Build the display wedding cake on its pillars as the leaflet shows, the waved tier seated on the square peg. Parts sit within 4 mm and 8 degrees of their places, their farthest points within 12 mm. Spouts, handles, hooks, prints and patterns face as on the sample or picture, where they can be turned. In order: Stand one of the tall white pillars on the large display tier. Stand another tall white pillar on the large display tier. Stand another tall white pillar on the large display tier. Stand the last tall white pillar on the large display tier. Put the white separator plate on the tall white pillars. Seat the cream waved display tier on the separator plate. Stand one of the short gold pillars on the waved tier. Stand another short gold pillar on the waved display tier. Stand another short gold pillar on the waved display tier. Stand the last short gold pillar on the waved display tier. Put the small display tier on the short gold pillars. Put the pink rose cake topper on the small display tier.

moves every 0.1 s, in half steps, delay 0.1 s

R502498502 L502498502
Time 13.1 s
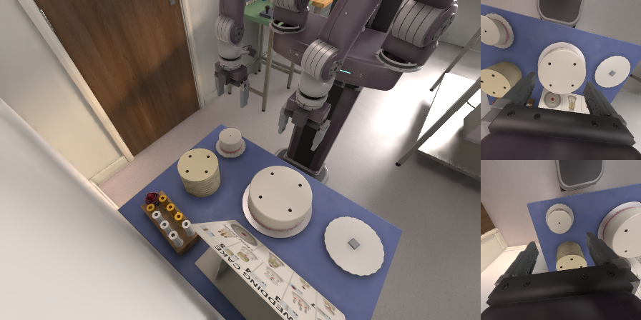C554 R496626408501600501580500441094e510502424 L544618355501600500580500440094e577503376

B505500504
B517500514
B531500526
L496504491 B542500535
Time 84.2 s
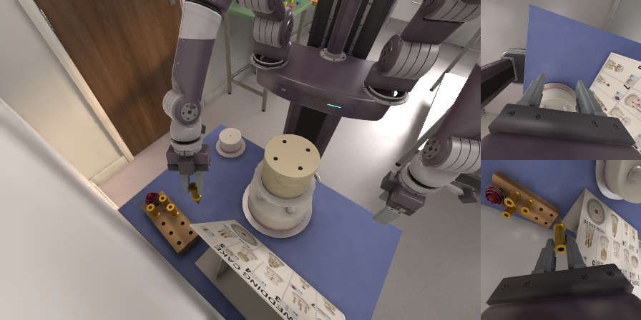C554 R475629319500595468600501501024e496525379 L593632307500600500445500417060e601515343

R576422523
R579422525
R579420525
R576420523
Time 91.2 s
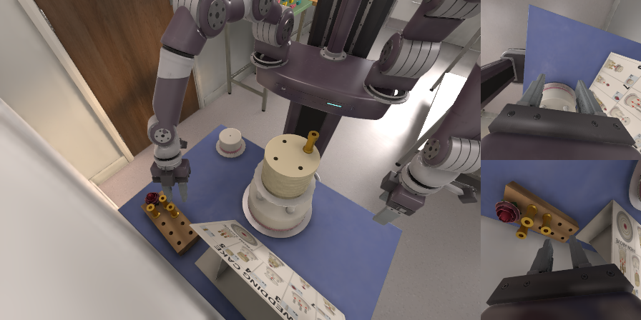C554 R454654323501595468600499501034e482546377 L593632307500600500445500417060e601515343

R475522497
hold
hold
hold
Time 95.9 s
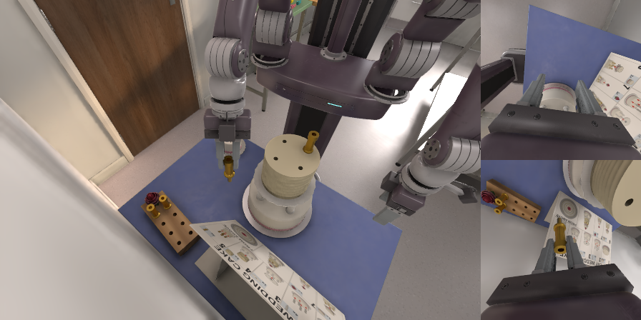C554 R498606323499594467600501500024e514508393 L593632307500600500445500417060e601515343

R581432506
R585434505
R591446506502498498500
R597460507
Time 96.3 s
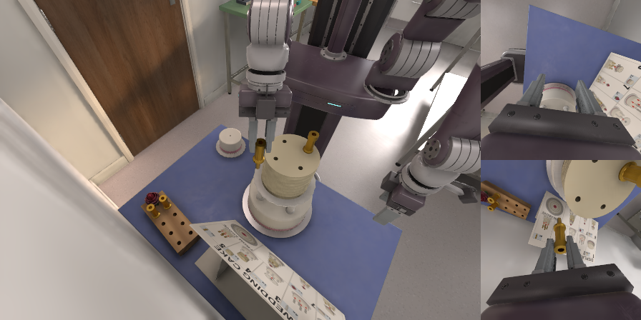C554 R514593324499594467600501500024e523501401 L593632307500600500445500417060e601515343

R599472506
R595480505
R575486505
R550490504499500496500
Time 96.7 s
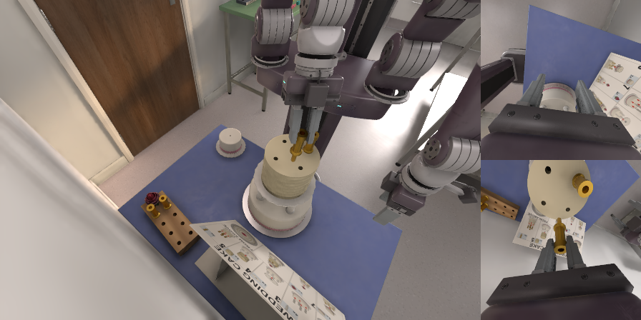C554 R536586325499595468600502500024e530499405 L593632307500600500445500417060e601515343

R525494503
hold
hold
hold
hold
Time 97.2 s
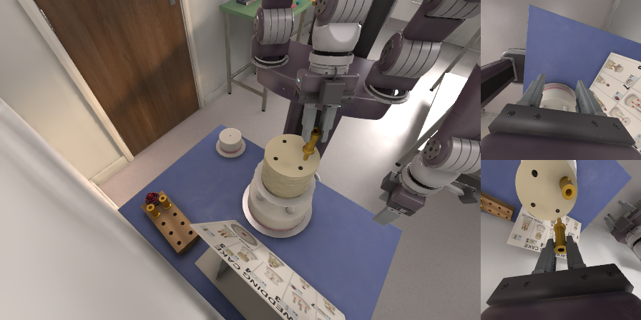C554 R541586325500595467600500500024e532499405 L593632307500600500445500417060e601515343

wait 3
R497518507
R497536507
R497538505
R499534504
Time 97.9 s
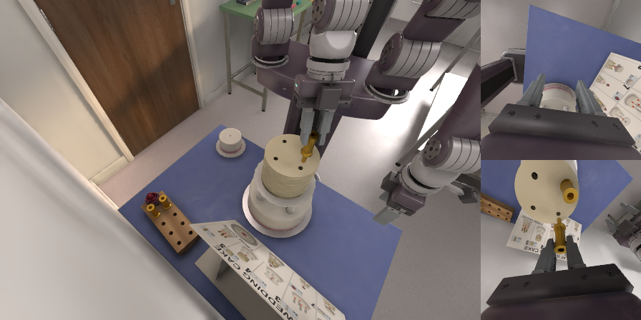C554 R541590325500594467600500500024e532500404 L593632307500600500445500417060e601515343

R499532506
R499532504
R499534504
R499534504
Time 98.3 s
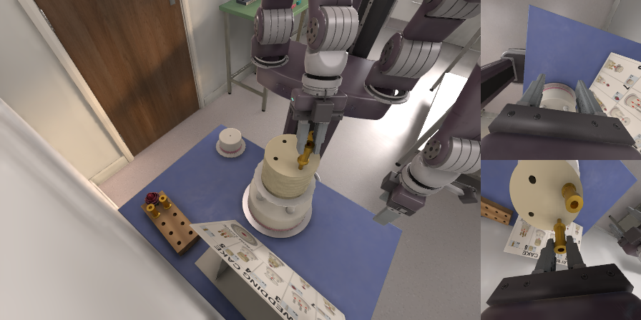C554 R541597326500595467600500501024e532502401 L593632307500600500445500417060e601515343

R499528504
R499520504
hold
hold
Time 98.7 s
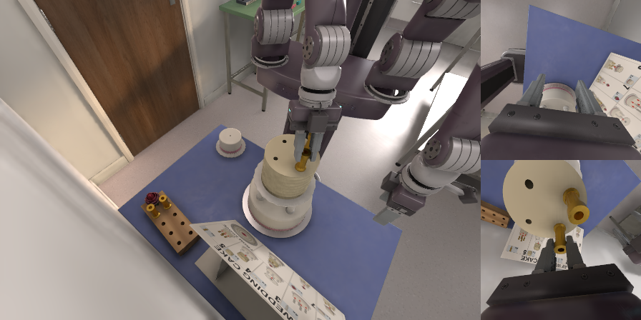C554 R541604326500594467600500500023e533504397 L593632307500600500445500417060e601515343

R499500504500500502511
hold
hold
hold
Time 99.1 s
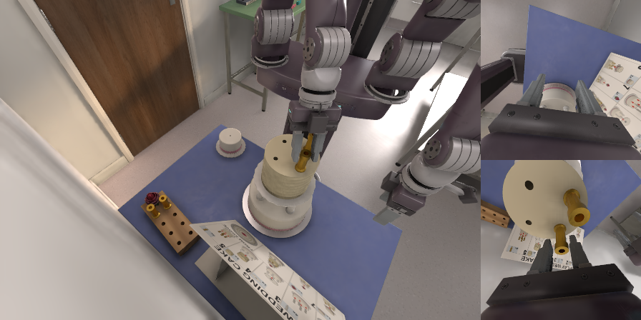C554 R541604326500594467600501500034e533504397 L593632307500600500445500417060e601515343

R500494502
R500476502
R496458503
R476446503
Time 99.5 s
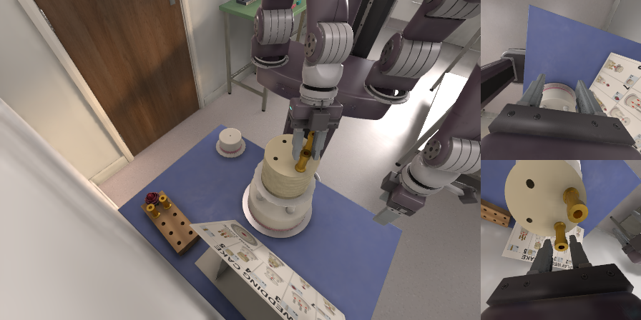C554 R541601326500594467600501501034e533503398 L593632307500600500445500417060e601515343

R454450503
R431488504
R415530505
R411552504
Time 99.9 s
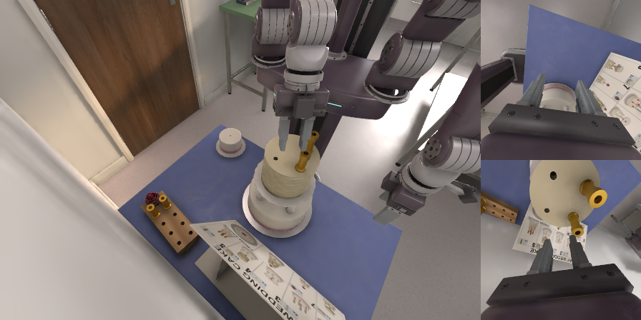C554 R529596326500594467600500501034e529501403 L593632307500600500445500417060e601515343

R411558504
R413560505
R413560505
R413560505
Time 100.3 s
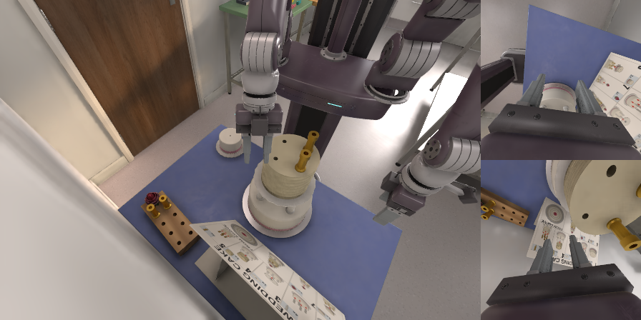C554 R511608327501595467600499501034e521505396 L593632307500600500445500417060e601515343

R414562507
R414560507
R413560505501502504500
R415560505
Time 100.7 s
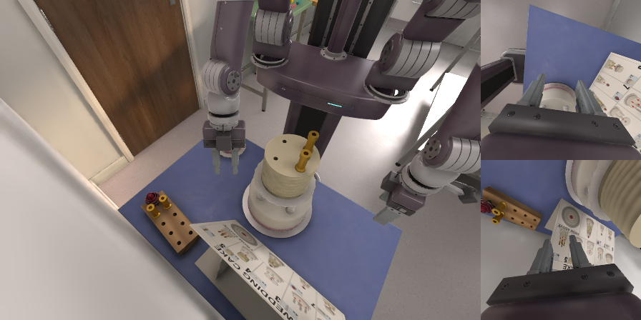C554 R492621328501595467600499501034e510513389 L593632307500600500445500417060e601515343

R413562505
R414562507
R416562507
R417560505
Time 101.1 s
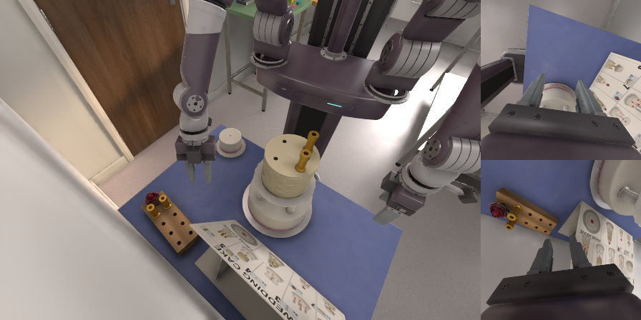C554 R474635328501595468600500501034e498524384 L593632307500600500445500417060e601515343

R415560505
R415560505
R417560505
R419558504e443568491 Le500502500
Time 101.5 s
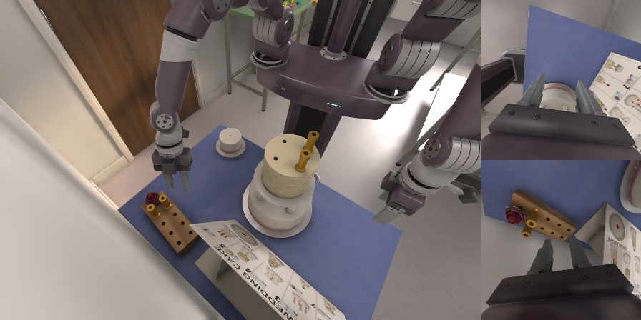C554 R455648329501595468600500501034e485538382 L593632307500600500445500417060e601515343

R424554505
R444542503
R464528503
R482512502
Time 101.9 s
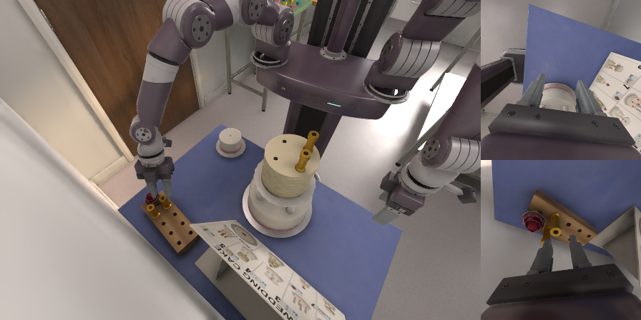C554 R441659329501595468600500501034e475551381 L593632307500600500445500417060e601515343

hold
hold
hold
hold
hold
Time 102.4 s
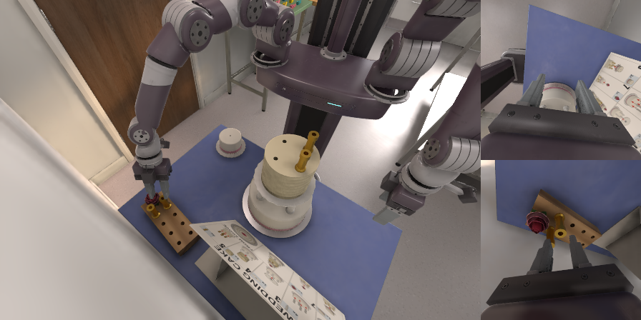C554 R439660329500595467600500500034e474554381 L593632307500600500445500417060e601515343

hold
R502498500
hold
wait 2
R503510504500498500500
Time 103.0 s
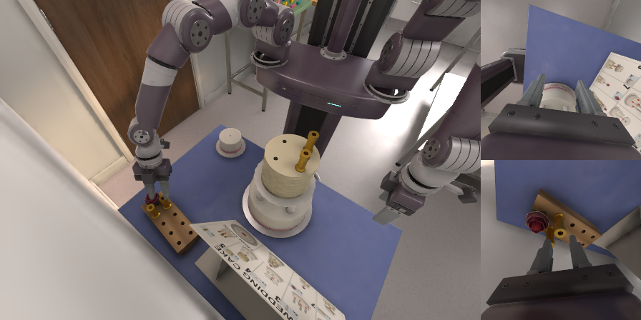C554 R439660329500595467600500500034e474554381 L593632307500600500445500417060e601515343

R503524504
R502532502
R502534502500500500500
R502530502
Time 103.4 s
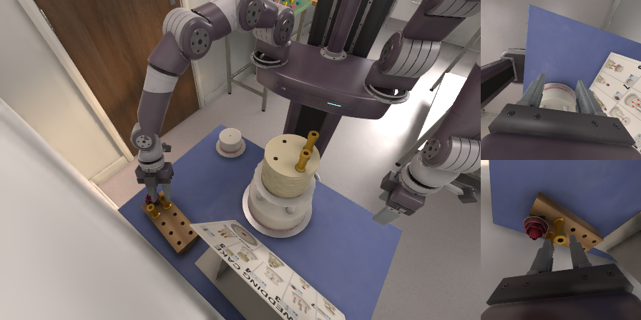C554 R440664329500595468600500501034e473558381 L593632307500600500445500417060e601515343

R500522502
R500510502
hold
R502498502
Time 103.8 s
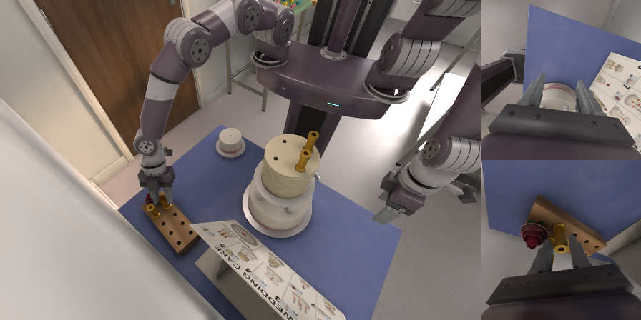C554 R440670329500595468600500501034e472563380 L593632307500600500445500417060e601515343

R502498502500500500485
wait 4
R502498502500500500496
hold
hold
R500476502
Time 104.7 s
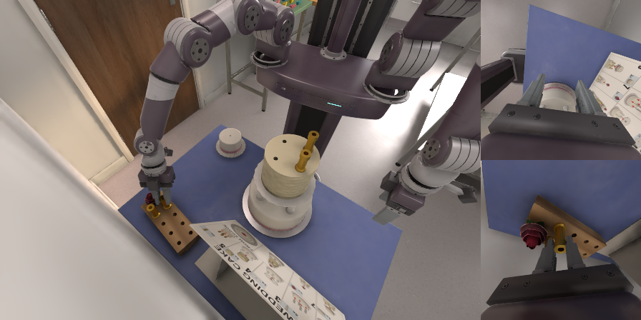C554 R440670329501595468600500501023e473563380 L593632307500600500445500417060e601515343

R500452502
R505424503
R511406504
R528400507
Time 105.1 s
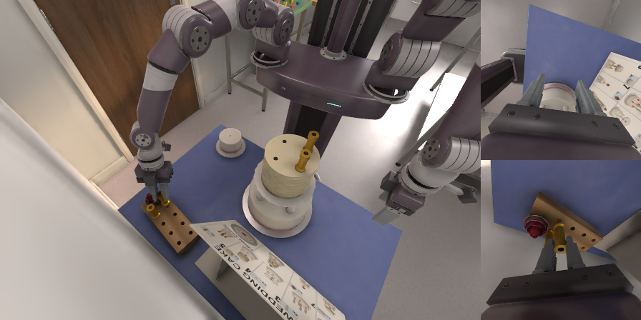C554 R440660329500595468600500501023e474554381 L593632307500600500445500417060e601515343

R545406509
R562416514
R575426517
R583432518
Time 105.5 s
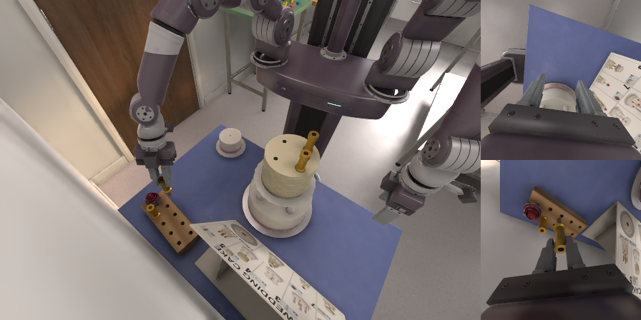C554 R446642331500595467600501501023e482535385 L593632307500600500445500417060e601515343

R586434519
R586434519
R586436519
R585436517
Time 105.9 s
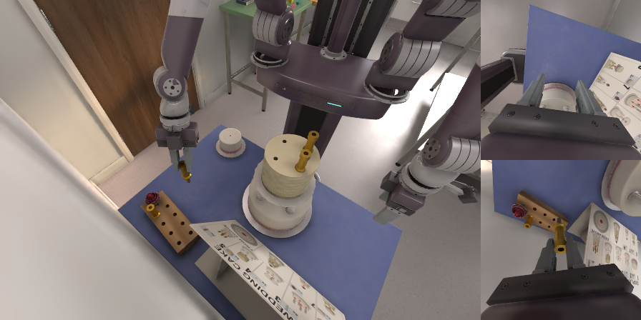C554 R466626335500595468600501501023e495519391 L593632307500600500445500417060e601515343

R585436517
R586436519
R586436519
R586436519
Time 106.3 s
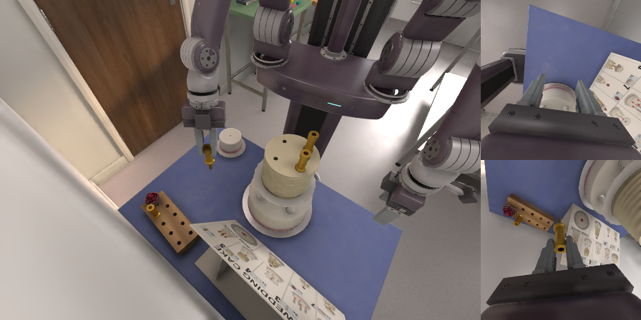C554 R484612338499595468600501501023e509507399 L593632307500600500445500417060e601515343

R585434517500498498500
R585436517
R588440519
R592444520
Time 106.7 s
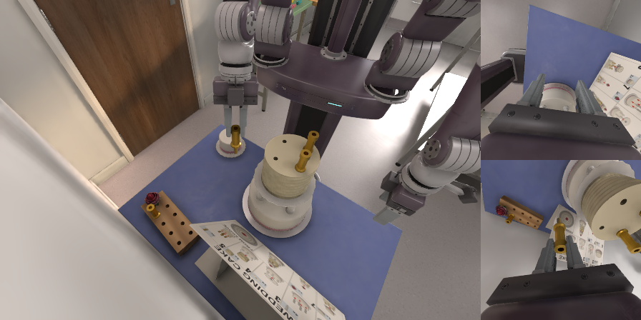C554 R500600341499595468600501501023e520499411 L593632307500600500445500417060e601515343

R594450520
R594460520499500496500
R592470520
R573480518
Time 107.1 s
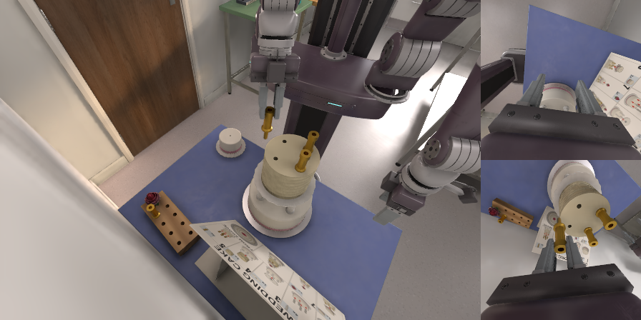C554 R522588346499594467600501501023e527496423 L593632307500600500445500417060e601515343

R549488510502498498500
R526494505
hold
R500498502
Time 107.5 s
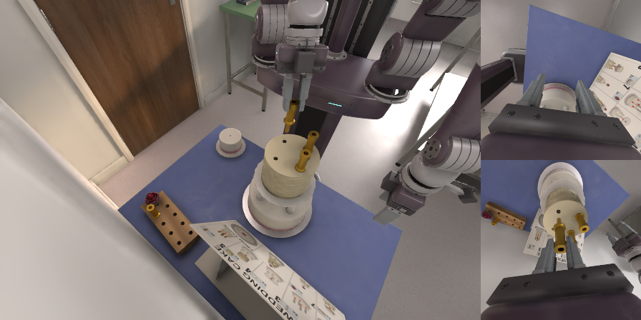C554 R533585348500595468600500501023e528495426 L593632307500600500445500417060e601515343

hold
hold
hold
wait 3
R499518504
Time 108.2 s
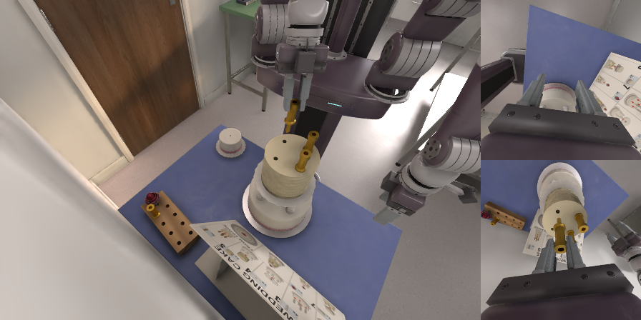C554 R534585348500595468600500501023e528495426 L593632307500600500445500417060e601515343

R497538505
R498540502
R499534504
R499532504
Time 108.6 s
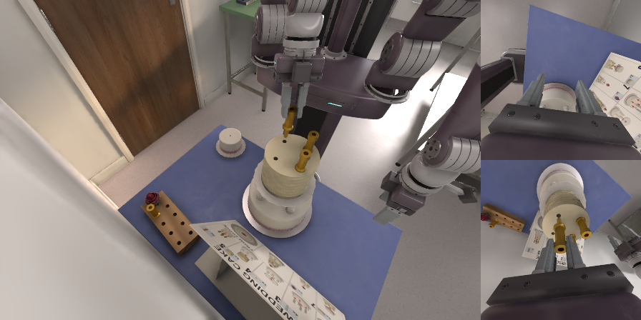C554 R533591348500595468600500501023e529496423 L593632307500600500445500417060e601515343

R501532504e503500473 Le500500502
R501534504
R501536504
R499530504
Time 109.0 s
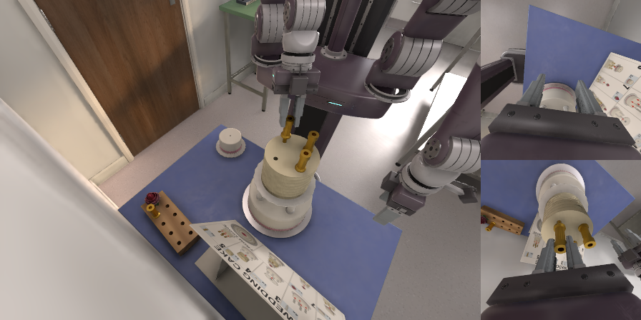C554 R533598348500595468600500501023e529496417 L593632307500600500445500417060e601515343

R499518504
R501508504
hold
hold
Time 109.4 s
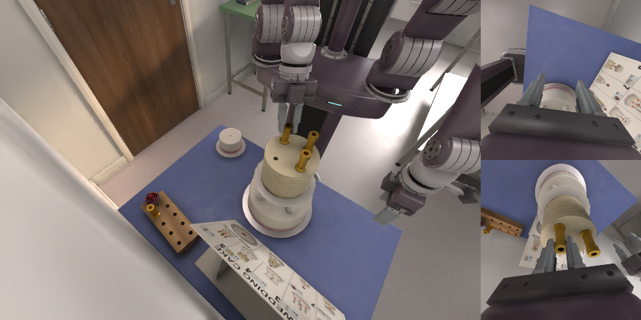C554 R533604348500595468600500501023e529498414 L593632307500600500445500417060e601516343

R499500504500500500512
hold
hold
R500498502
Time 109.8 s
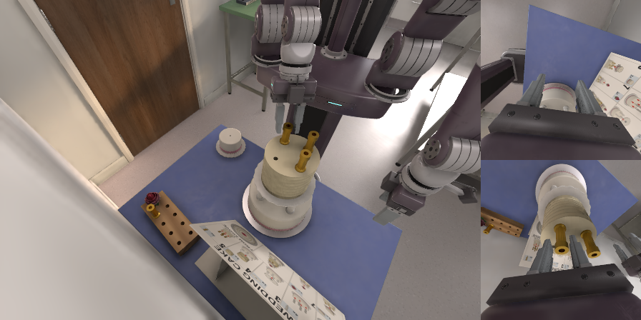C554 R533604349500595468600500502035e529498414 L593632307500600500445500417060e601516343

R500494502
R500478502
R496460501
R470454494
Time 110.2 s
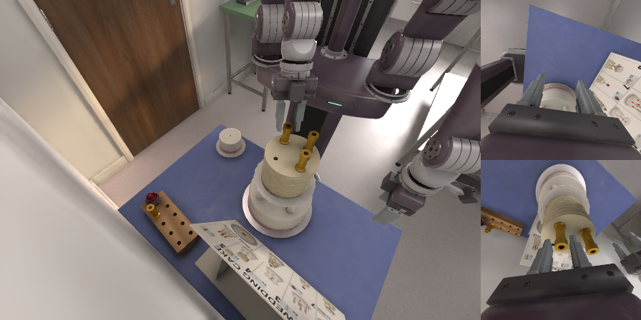C554 R533601348500595468600500501035e529497415 L593632307500600500445500417060e601516343

R440462488
R420492480
R412528477
R409548476500502502500
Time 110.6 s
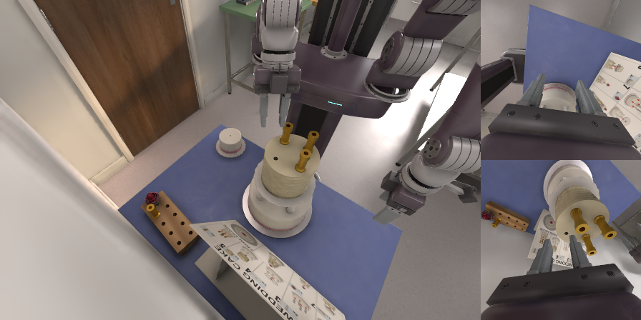C554 R520597345501595468600499502035e526496417 L593632307500600500445500417060e601516343

R410556478
R412558481
R412558481
R414560481
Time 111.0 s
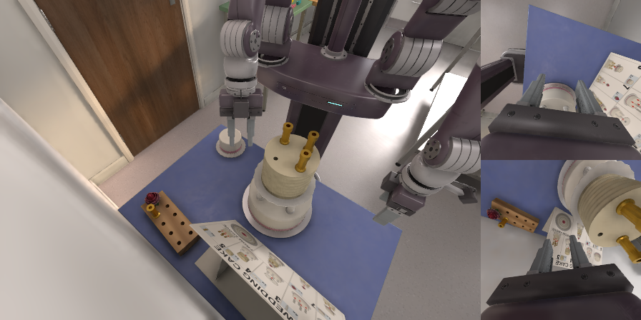C554 R501609340502595468600499502035e518502404 L593632307500600500445500417060e601516343

R415560483
R414560481
R416560480
R416562480
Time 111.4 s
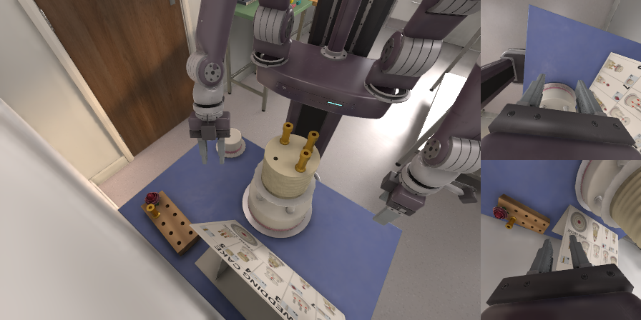C554 R483622335502595468600499502035e506512394 L593632307500600500445500417060e601515343

R416560480498502502500
R416560480
R416560480
R416560480
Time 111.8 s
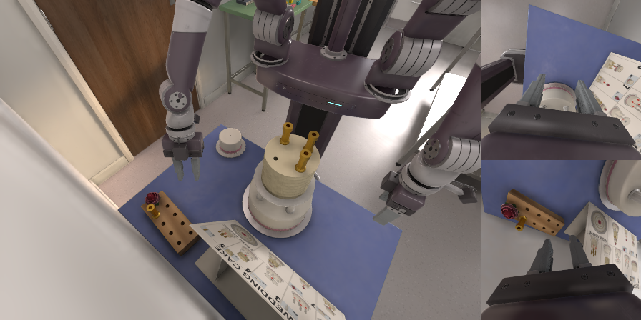C554 R465635330501595468600499501035e493525386 L593632307500600500445500417060e602515343

R416560480
R418560480
R418560480
R420558480
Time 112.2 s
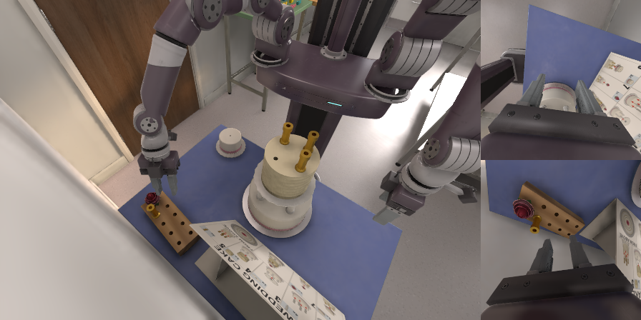C554 R449647326501595468600499501035e481542381 L593632307500600500445500417060e602515344

R425554483
R442542487
R462528492
R483512495
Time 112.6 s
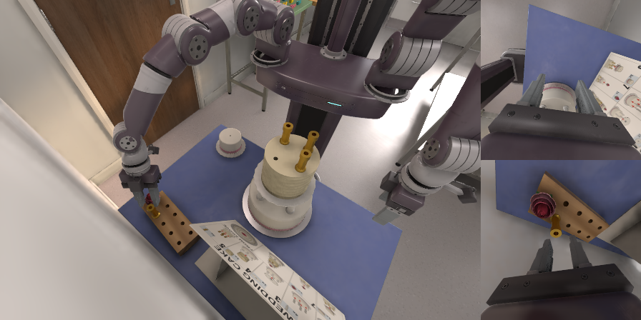C554 R433659322501595468600499501035e472560379 L593632307500600500445500417060e602515344

hold
R500498502
hold
R500500502
R502510500
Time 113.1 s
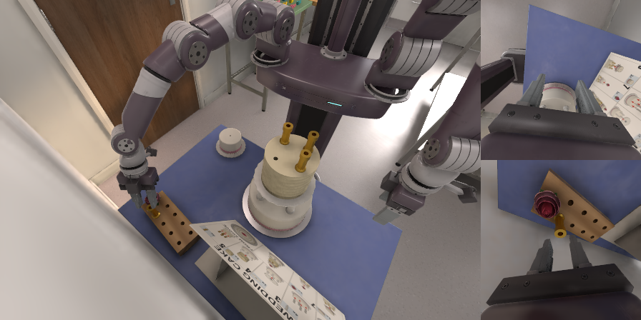C554 R431660321501595467600500501035e471564379 L593632307500600500445500417060e602515344

R504522499
R504532501500500502500e496524493 Le500502500
R502536502e498528492
R502530502e497528496
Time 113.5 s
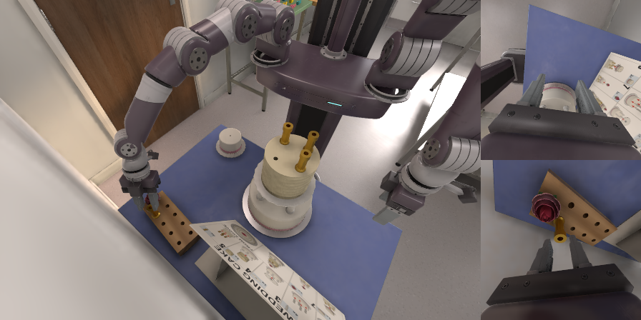C554 R432664321500595468600500501035e471567379 L593632307500600500445500417060e602516344

R500520502
R500510502
hold
R502498502
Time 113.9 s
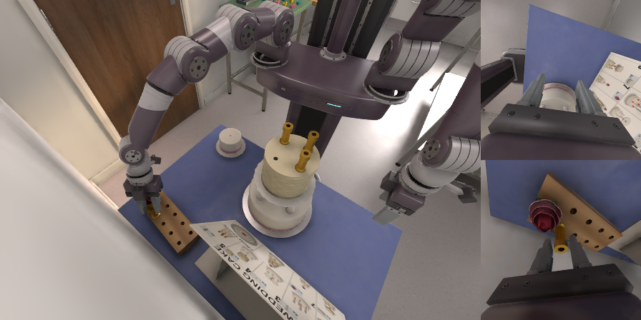C554 R432670321500595468600500501035e471572378 L593632307500600500445500417060e602516344

R502498502500500500484
hold
hold
hold
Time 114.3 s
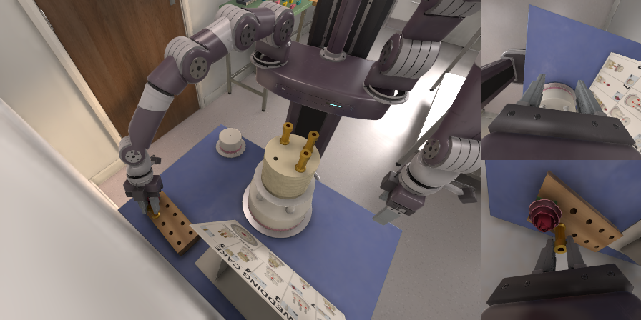C554 R431670321500595468600500501024e471572378 L593632307500600500445500417060e602516344

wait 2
R502476502
R502452502e502484500 Le498496488
R505424503
R511408504
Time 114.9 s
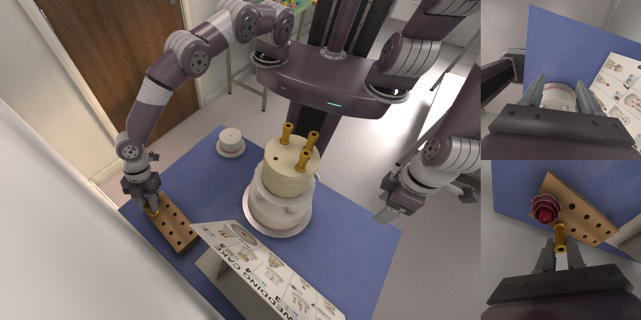C554 R432663321500595468600500501024e471569379 L593632307500600500445500417060e602515344

R530402506
R546404507
R565418509
R578430511
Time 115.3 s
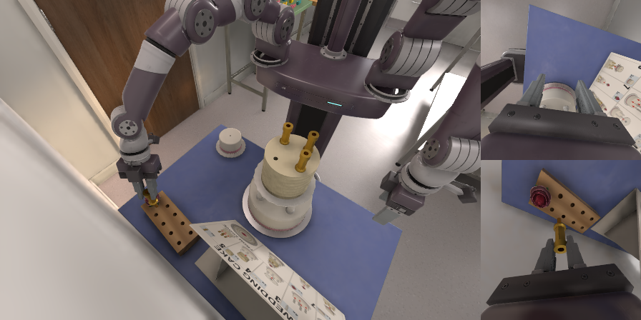C554 R437645322499594467600501500024e477549381 L593632307500600500445500417060e601515343

R586434511
R588436513
R589438515
R587440515
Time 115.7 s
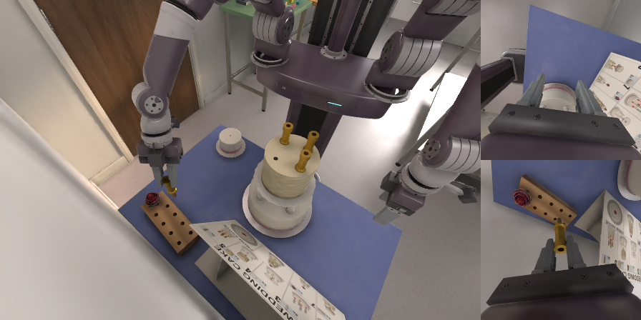C554 R457629324499594467600501500024e488531384 L593632307500600500445500417060e601515343

R586440513
R586438511
R588440513
R588440513
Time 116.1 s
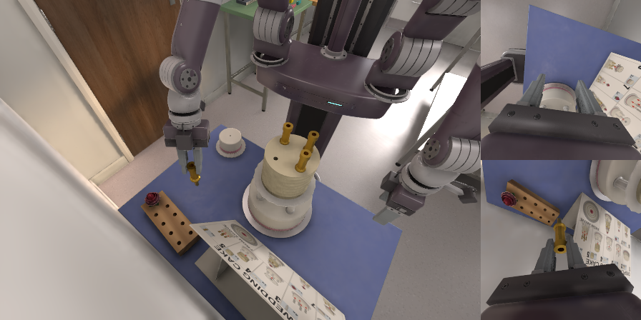C554 R473618326499595467600501500024e501517390 L593632307500600500445500417060e601515343

R588438513500500498500
R589438515
R588438513
R588440513
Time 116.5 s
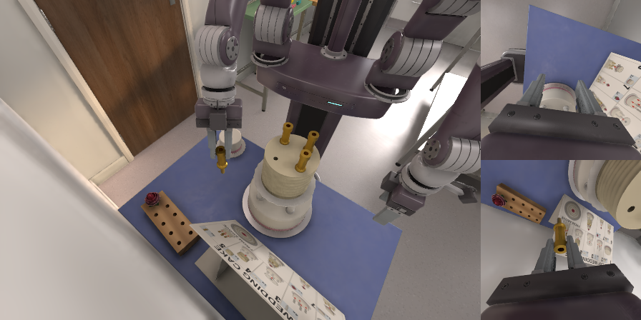C554 R492605329499594467600501500024e513507398 L593632307500600500445500417060e601515343

R588440513
R589444515
R591448514
R586456513499498496500
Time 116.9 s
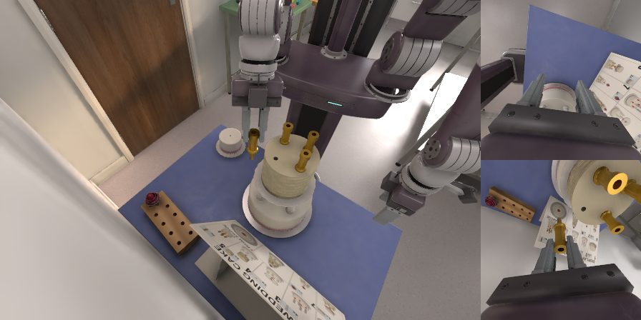C554 R513591331498594467600502500024e523501408 L593632307500600500445500417060e601515343

R568468511
R546482507
R523490503
R507496503
